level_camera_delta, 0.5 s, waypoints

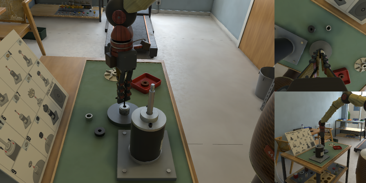R -20 467 635, 4 100 3, -55 -1 84, 4. Base. Camera 568, 4 57 82, 100 -6 0

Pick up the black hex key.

R500400490500500500496 B500500500
